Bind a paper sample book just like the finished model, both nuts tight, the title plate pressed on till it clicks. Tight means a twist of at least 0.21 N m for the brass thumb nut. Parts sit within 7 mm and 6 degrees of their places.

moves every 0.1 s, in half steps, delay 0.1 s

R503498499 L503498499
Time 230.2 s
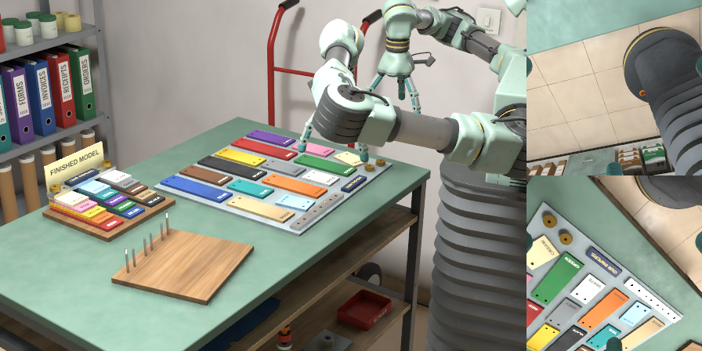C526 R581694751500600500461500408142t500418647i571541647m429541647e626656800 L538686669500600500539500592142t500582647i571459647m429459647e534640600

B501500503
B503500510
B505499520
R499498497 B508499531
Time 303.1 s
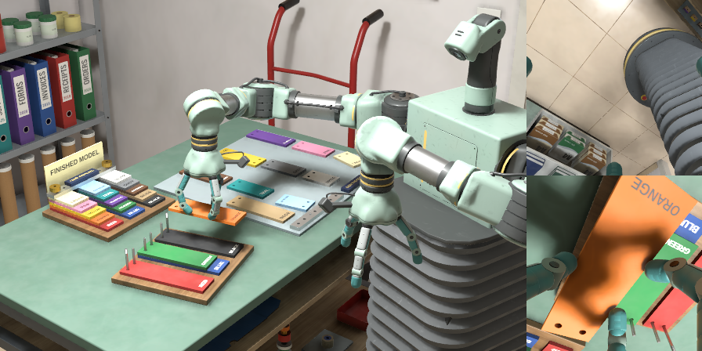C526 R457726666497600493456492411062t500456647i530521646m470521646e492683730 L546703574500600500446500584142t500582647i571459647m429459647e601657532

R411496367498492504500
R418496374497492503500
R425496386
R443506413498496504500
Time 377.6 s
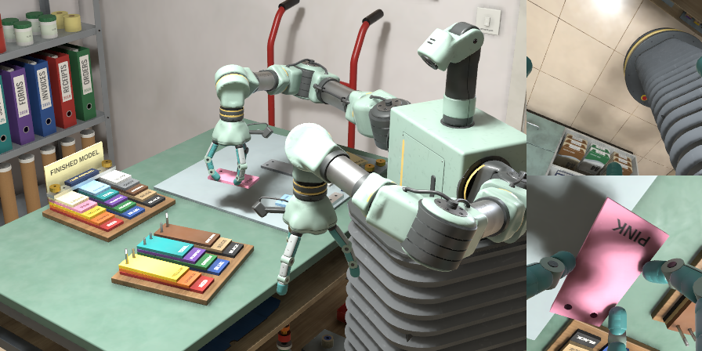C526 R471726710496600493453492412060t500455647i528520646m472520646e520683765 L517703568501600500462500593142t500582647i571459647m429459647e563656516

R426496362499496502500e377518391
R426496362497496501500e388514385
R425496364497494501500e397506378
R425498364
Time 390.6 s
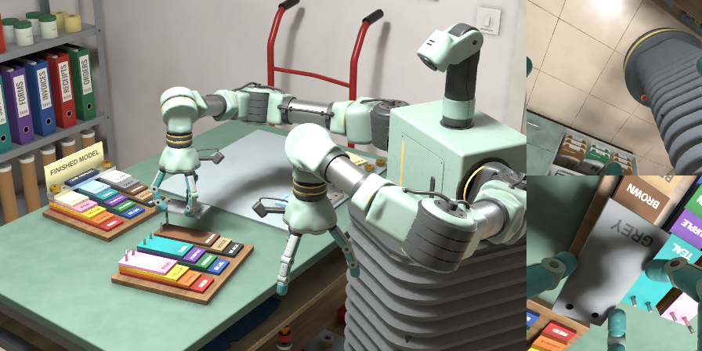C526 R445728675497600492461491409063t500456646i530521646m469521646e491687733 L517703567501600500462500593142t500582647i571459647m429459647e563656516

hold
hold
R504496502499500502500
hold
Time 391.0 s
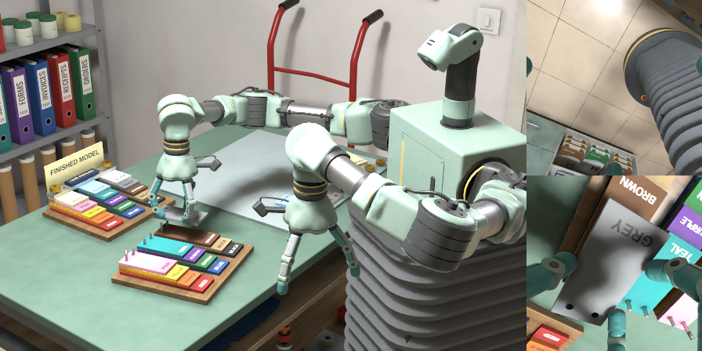C526 R445730675497600491461491409063t500456646i530521646m469521646e491688732 L517703568500600500462500593142t500582647i571459647m429459647e563656516

hold
hold
R504500502497498501500
R504502502
R504504502
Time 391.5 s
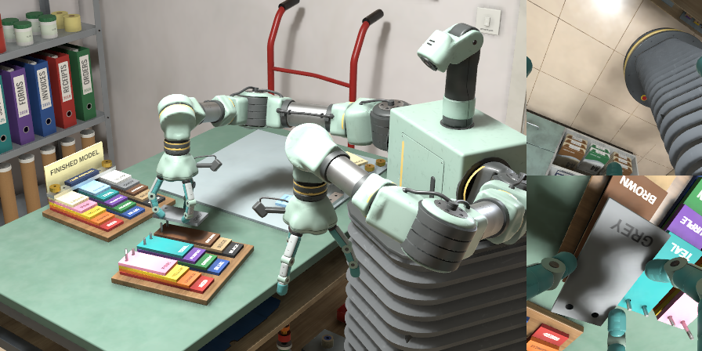C526 R445730675496599490461490408063t500456646i530521646m469521646e492688733 L517703568501600500462500593142t500582647i571459647m429459647e563657516

R503504499
R503504499
hold
hold
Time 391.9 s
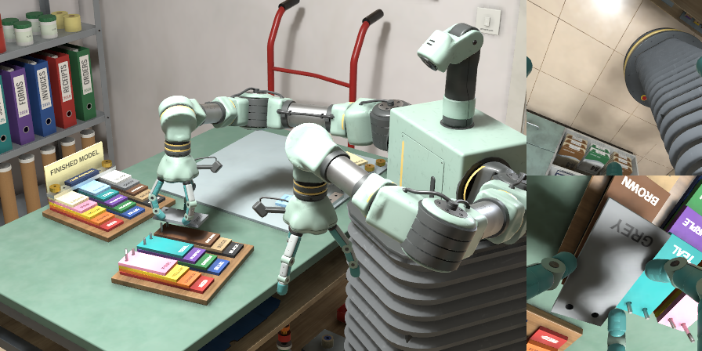C526 R445732675496599490462489408063t500456646i530521646m469521646e492689733 L517703568501600500462500593142t500582647i571459647m429459647e563657516

hold
R503500499
R503506499
R503510499
R504510500
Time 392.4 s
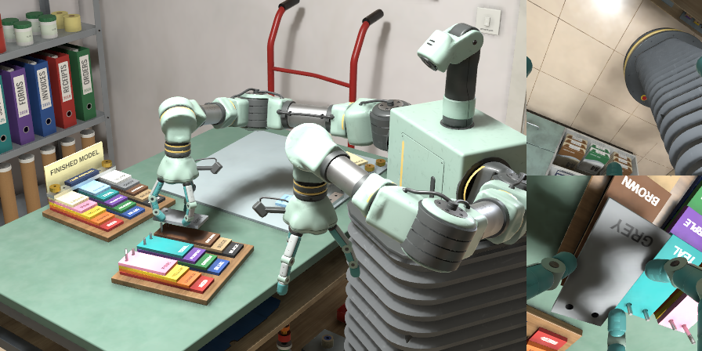C526 R445732675496599490462489408063t500456646i530521646m469521646e492690733 L517703568500600500462500593142t500582647i571459647m429459647e563657516

R504508502
R504506502
hold
R503500499
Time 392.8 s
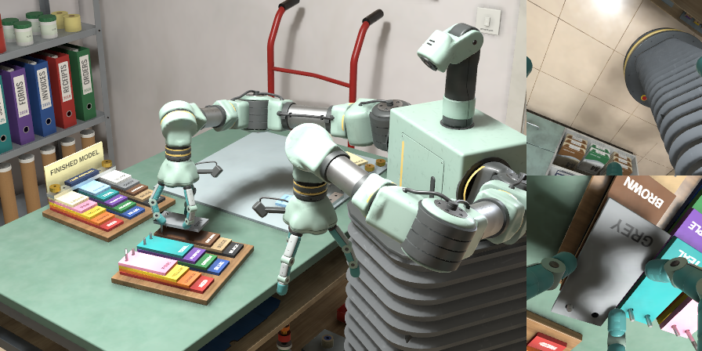C526 R445734675496599490462489408063t500456646i530521646m469521646e492691734 L517703568501600500462500593142t500582647i571459647m429459647e563657516

hold
hold
hold
R503512499
R503528499
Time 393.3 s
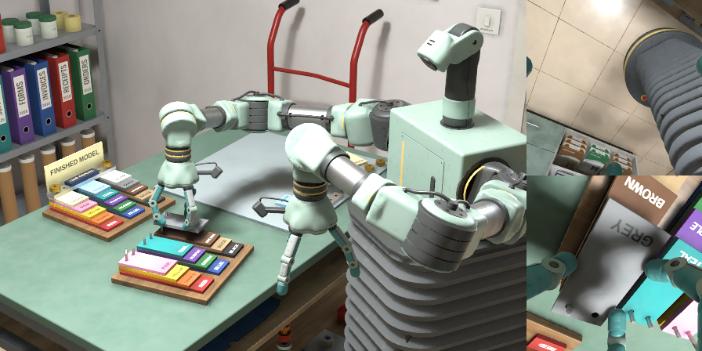C526 R445735675496599490462489408063t500456646i530521646m469521646e492691734 L517703568500600500462500593142t500582647i571459647m429459647e563657516

R503532499
R503522499
R503508499t500503500i503498500m497498500
Rt500499500i508501501m492501500
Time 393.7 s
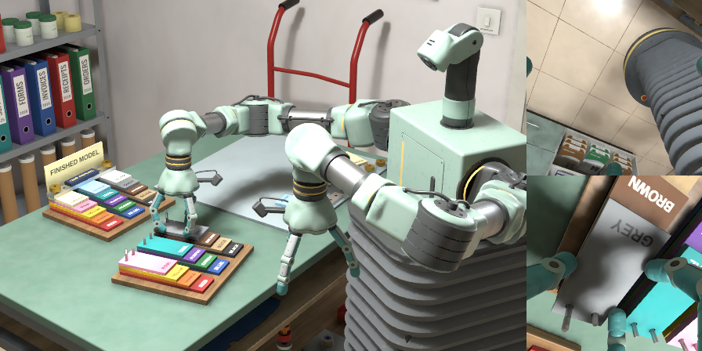C526 R445740675496599490462489408063t500455646i531521646m469521646e493694734 L517703568501600500462500593142t500582647i571459647m429459647e563657516

R503498499t500496500i511503501m489503500
R503498499i510503500m490503500
Rm495503500
Ri502501500m498501500
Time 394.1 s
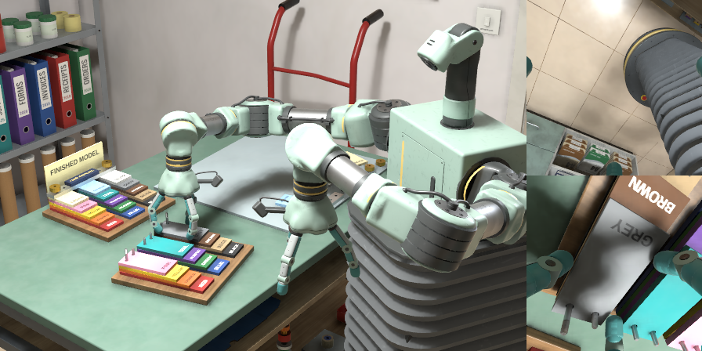C526 R445740675496599490462489408080t500452646i542524646m458524646e493694734 L517703568500600500462500593142t500582647i571459647m429459647e563657516

hold
R503492499
R503468499
R504442502502498501500
R512420514502484501500
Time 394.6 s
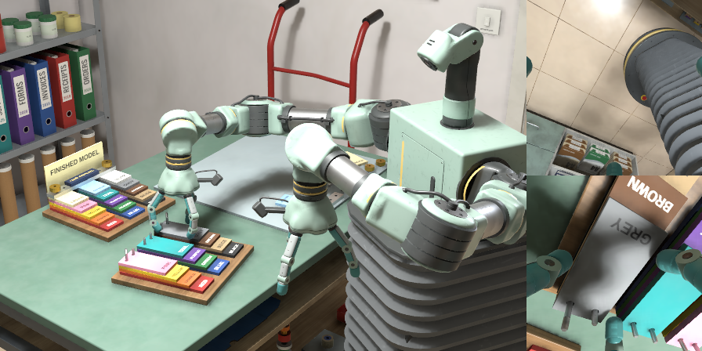C526 R445737675496599490462489408081t500452646i542524647m458524646e492692733 L517703568501600500462500593142t500582647i571459647m429459647e563657516

R521418528502466501500
R535440550500438500500
R546470567501418498500
R552492578503404499500
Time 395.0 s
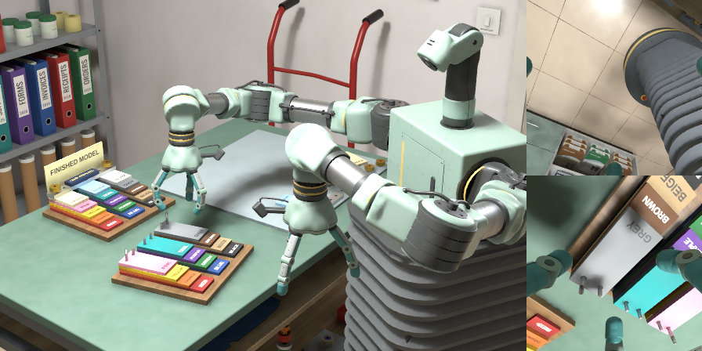C526 R450726682499599490492490401081t500452646i542524647m458524646e496684740 L517703568500600500462500593142t500582647i571459647m429459647e563656516

R552498583503400499500t500499500i501500500m499501500
R553496581502398501500
R555496580503398499500
R555496580502398501500
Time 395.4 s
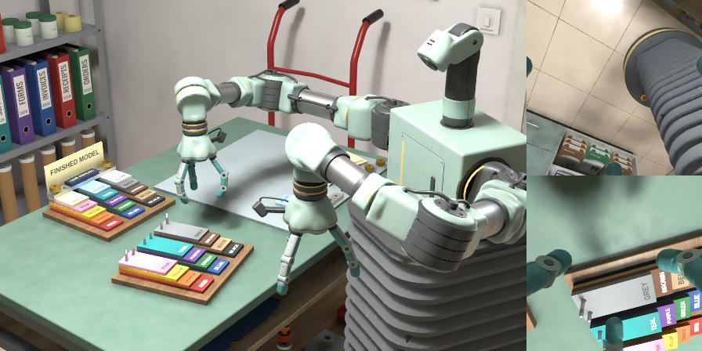C526 R459726696504600492550491414082t500451646i543524647m457525646e504681751 L517703568501600500462500593142t500582647i571459647m429459647e563657516

R553498579502398501500t500499500i501501500
R553498579500398500500
R553496579502398501500
R555496580502398501500
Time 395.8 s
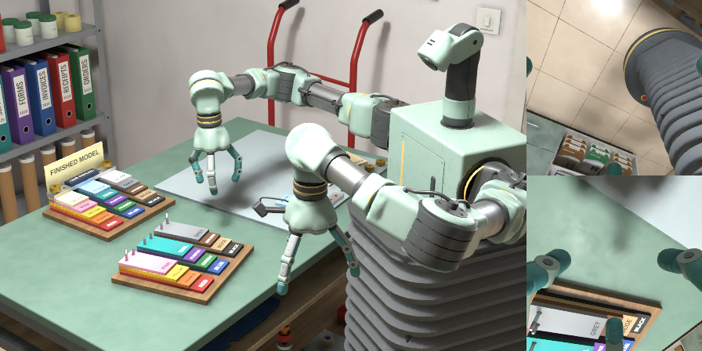C526 R468726711507600496591492459083t500450646i543525647m457525646e515679760 L517703568501600500462500593142t500582647i571459647m429459647e563657516

R555496580502398501500m499500500
R555496580500398500500
R553498579500398500500
R553496579499398502500
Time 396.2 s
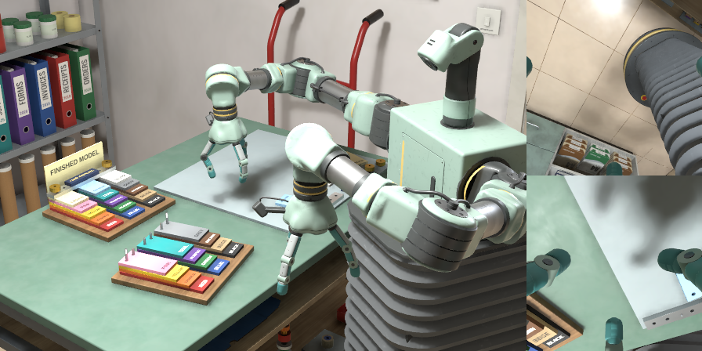C526 R478726725507600501598493519084t500450646i543525647m457525646e527680769 L517703568501600500462500593142t500582647i571459647m429459647e563657516

R555496580499398502500t500499500i501501500m499501500
R555496580499398502500
R555498580500398500500
R555498580500396500500
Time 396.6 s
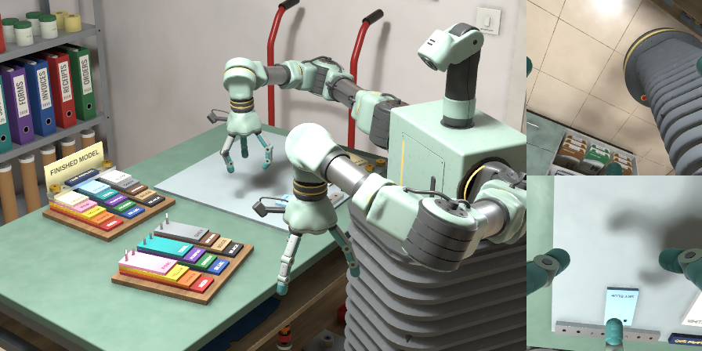C526 R487726739504600504569494572086t500449646i544526647m456525646e541682775 L517703568501600500462500593142t500582647i571459647m429459647e563657516

R554498577500400500500t500499500
R546500567499414502500e577498519
R535502552499434502500e557498513
R521502528500460500500e530502506
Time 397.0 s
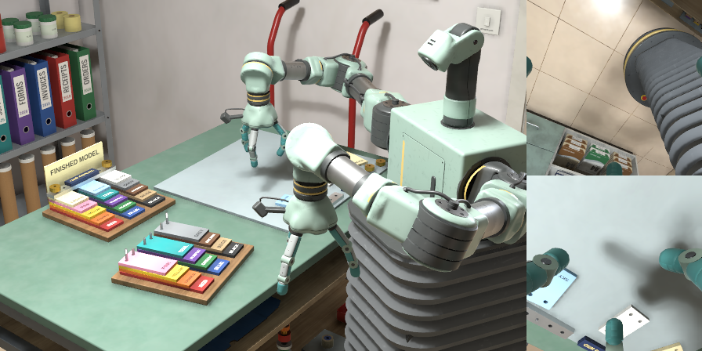C526 R495726752501600505523495597086t500449646i544526647m456525646e556682779 L517703568500600500462500593142t500582647i571459647m429459647e563657516

R511500511
hold
hold
hold
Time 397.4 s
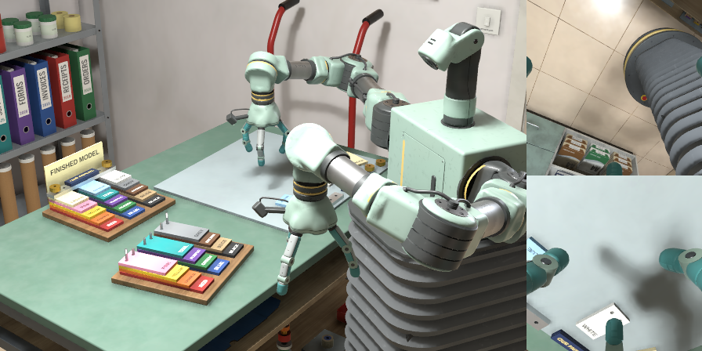C526 R496727753501600505515494599086t500449646i544526647m456525646e558682779 L517703568501600500462500593142t500582647i571459647m429459647e563657516

hold
hold
B502503497
B507510489
B516522477
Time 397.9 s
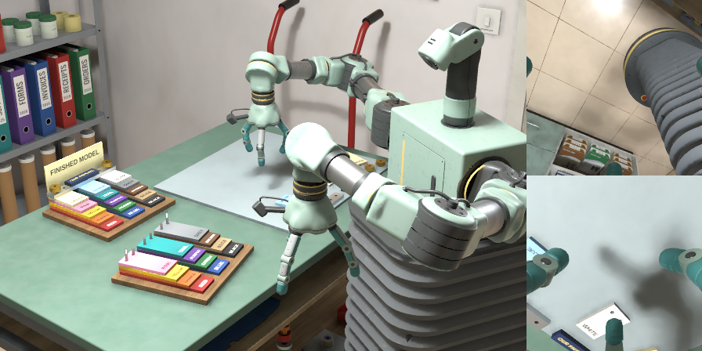C526 R497727753501600505516495599086t500449646i544526647m456525646e559682778 L516703568500600500463500593142t500582647i571459647m429459647e561657515

B524533464
B532543453
B537549445
B541553441
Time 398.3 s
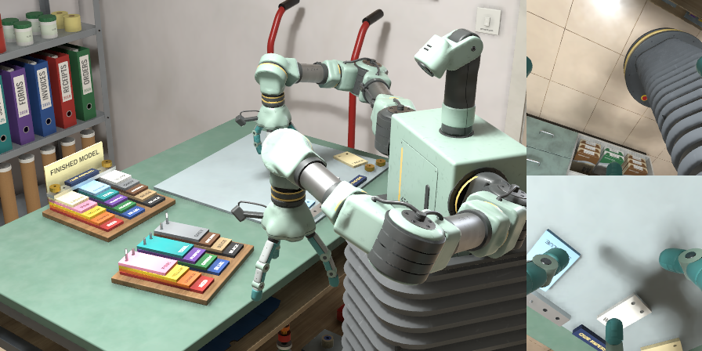C526 R505727745502600505528494596086t500449646i544526647m456525646e569681764 L502703559500600500474500597142t500582647i571459647m429459647e542657502

B541554440
B540552442
B536547447
B530540455
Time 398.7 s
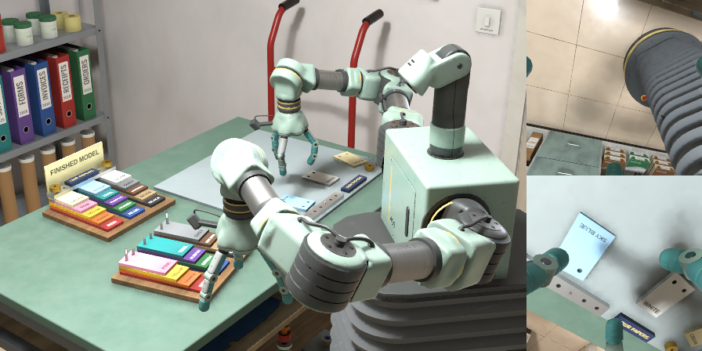C526 R515727735503600505543494590086t500449646i544526647m456525646e582682743 L482703551501600500490500599142t500582647i571459647m429459647e512656489

B522530466
B514519479
hold
hold
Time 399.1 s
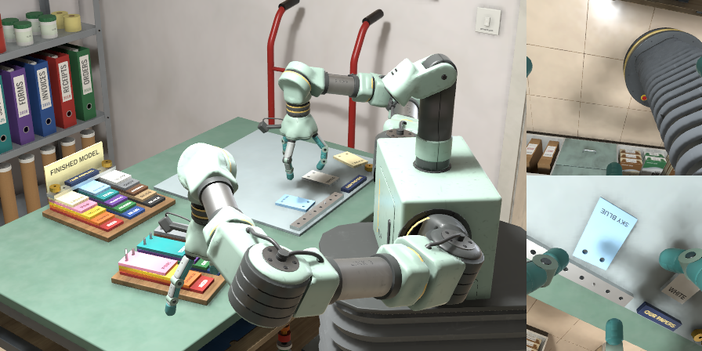C526 R519726729503600505549494587086t500449646i544526647m456525646e587682733 L474703548501600500497500600142t500582647i571459647m429459647e499656485

hold
hold
hold
hold
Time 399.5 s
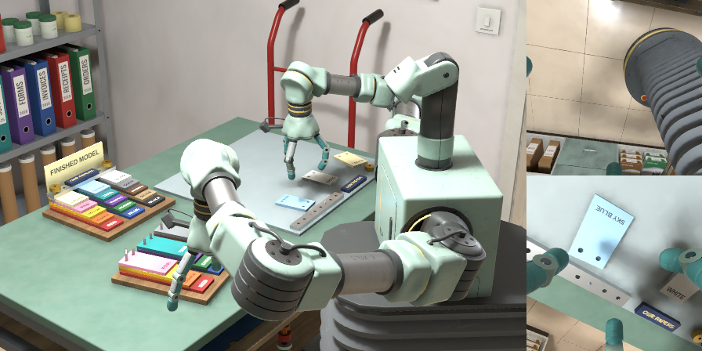C526 R519727731503600505549495587086t500449646i544526647m456525646e586682734 L475703550500600500497500600142t500582647i571459647m429459647e499656485

hold
hold
hold
R501518498
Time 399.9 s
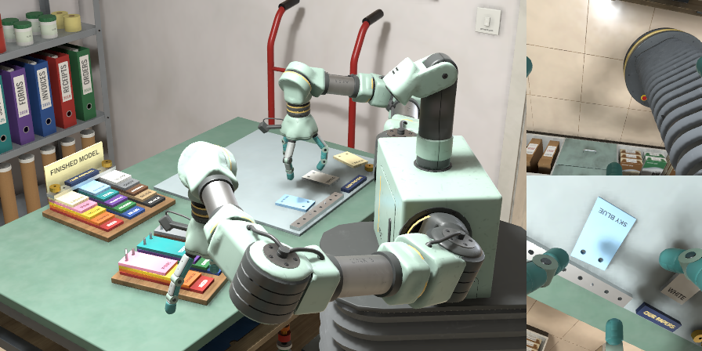C526 R519727730503600505548494587086t500449646i544526647m456525646e586682734 L474703549501600500497500600142t500582647i571459647m429459647e499657485

R497540497
R496560494500498500500
R498566495
R500566496499498502500
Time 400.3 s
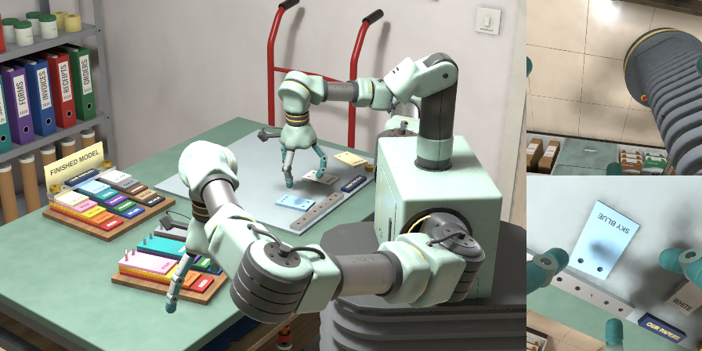C526 R518736730503600505548494588086t500449646i544526647m456525646e586683734 L474703549501600500497500600142t500582647i571459647m429459647e499657485

R499564497e498518499
R499556497e494520500
R499546497e491514501
R501530498
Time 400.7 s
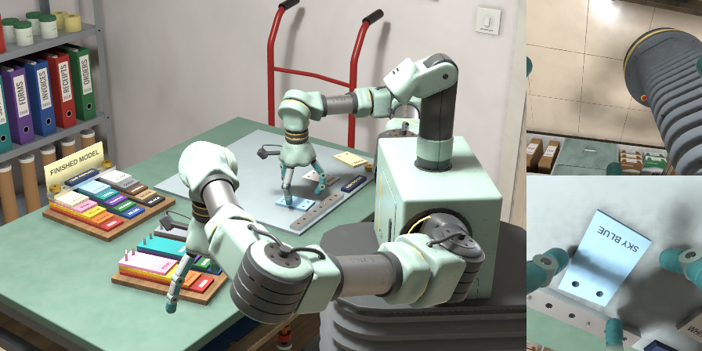C526 R517747730503600504548495588086t500449646i544526647m456525646e586686733 L474703549501600500497500600142t500582647i571459647m429459647e500656485

R503516499
R503506499
R503500499
hold
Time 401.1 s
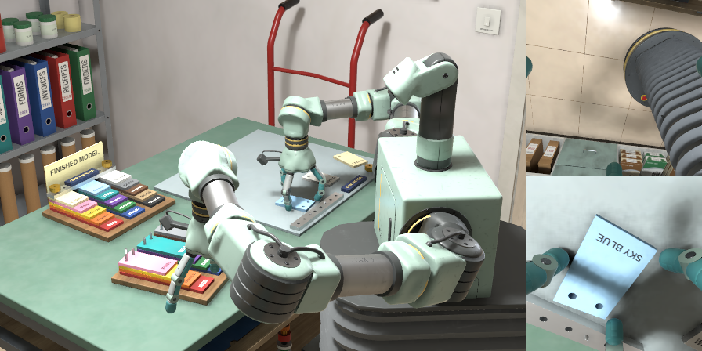C526 R517749730502600504548495588086t500449646i544526647m456525646e586686733 L474703549501600500497500600142t500582647i571459647m429459647e499657485

Rt500504500i496498500m504498500 L501498498
Rt500512500i490494500m511494500
Ri490494500
Rt500512500i490494500m509494500
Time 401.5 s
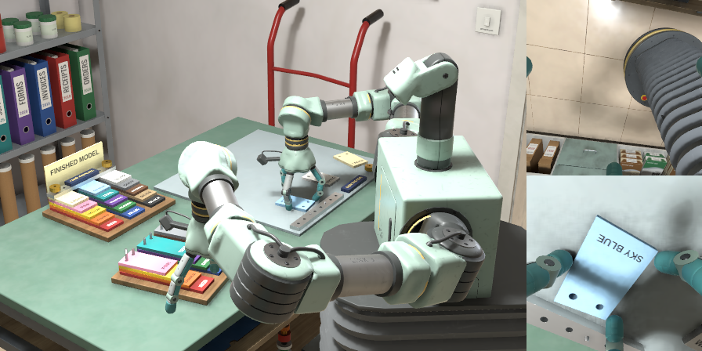C526 R517749729502600504548496588072t500454647i537522647m463522646e586686733 L474703549501600500497500600142t500582647i571459647m429459647e499657485

Rt500499500i496497500m504497500
Ri496496500m504496500
Rt500501500i499498500m501498500
Rt500506499i496496499m504496499
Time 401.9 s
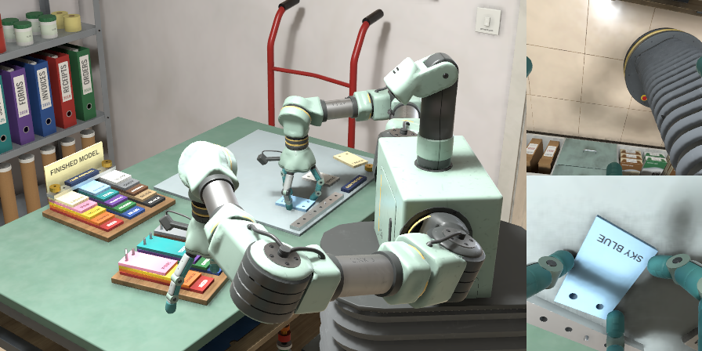C526 R517749730502600504548496588068t500453647i534521647m467521647e586686733 L474703549501600500497500600142t500582647i571459647m429459647e499656485

Rt500510499i492494498m508494498
Rt500511498i490493497m509493497
Rm507494498
Rt500511499
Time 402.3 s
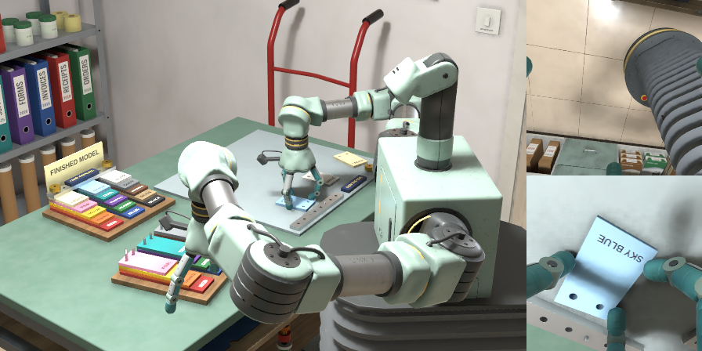C526 R517749730502600504548495588061t500454646i528520645m471520645e586686733 L474703549501600500497500600142t500582647i571459647m429459647e499656485

Ri497494499m505494499
Ri495494499
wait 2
R503494499t500509499i497495499m503495499
R503486499i498495500m502495499
R503462499t500508499i499495500
R503438499i500496500m501496500
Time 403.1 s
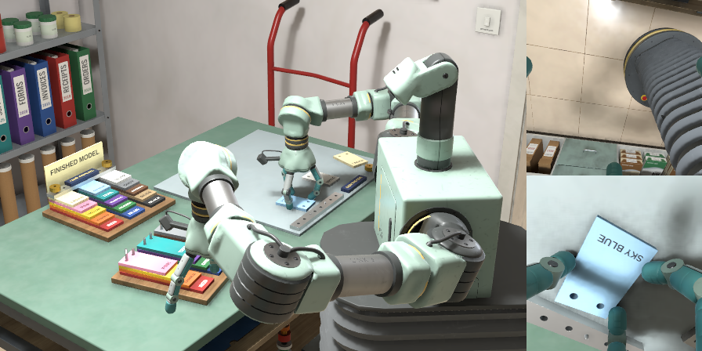C526 R517748730502600504548495588060t500454647i527520646m472520646e586686733 L474703549501600500497500600142t500582647i571459647m429459647e499657485

R503416497t500507499
R500410496500502500500m500496499e486488503
R485410483500518500500m500496499
R464420467500538500500
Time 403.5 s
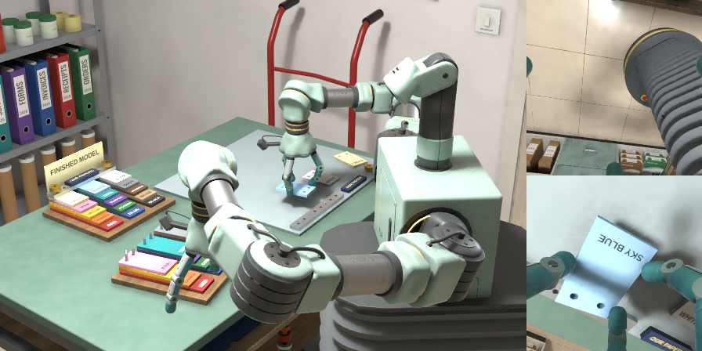C526 R517735730502600504548495588060t500454647i527520646m472520646e585683734 L474703549501600500497500600142t500582647i571459647m429459647e500657485

R438444446501564498500
R419472429501582498500m499496500
R409490418501596498500
R408496415501600498500
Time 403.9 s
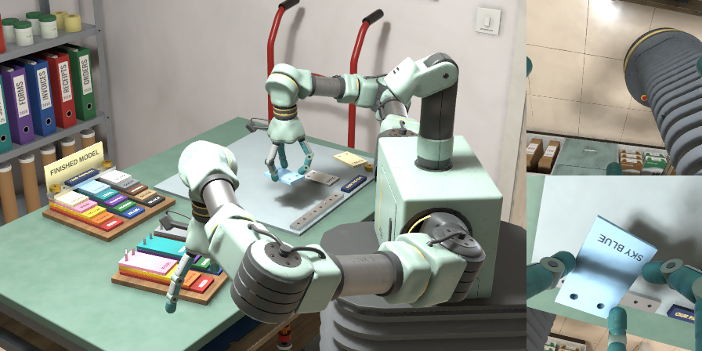C526 R506726720504600503578495563060t500454647i527520646m472520646e568681735 L474703549501600500497500600142t500582647i571459647m429459647e500657485

R409496416501602498500
R409498416501600498500
R408498415500600500500
R408498415500600500500e385494469
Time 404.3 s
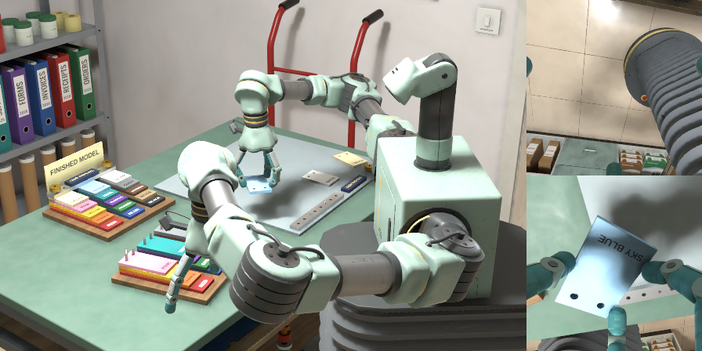C526 R490726706507600501599493507060t500455647i527520646m472520646e547680733 L474703549501600500497500600142t500582647i571459647m429459647e500656485

R408496415500602500500e389496464
R409496416500602500500e391496456
R408496415500602500500e396508454
R409496418498602499500
